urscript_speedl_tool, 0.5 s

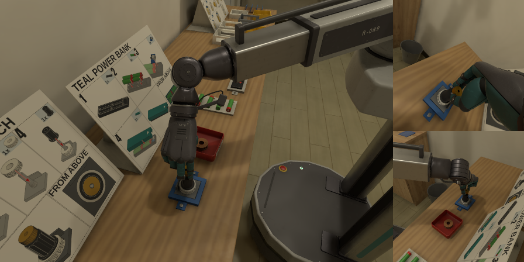R -16 469 364, 0 100 1, -10 1 -100, 17, tips 15 31 122, 24 61 123, 6 64 123, -8 28 64, -17 31 56. Camera 1358, 1 68 73, 100 -1 0

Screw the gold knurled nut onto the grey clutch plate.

speedl(in_tool([0.003, -0.003, -0.003, 0.00, 0.00, 0.00]), a=5)
rq_move(249)
set_thumb([0.000, 0.000, 0.000])
set_index([0.000, 0.000, 0.000])
set_middle([0.000, 0.000, 0.000])
set_ring([0.000, 0.000, 0.000])
set_little([0.000, 0.000, 0.000])
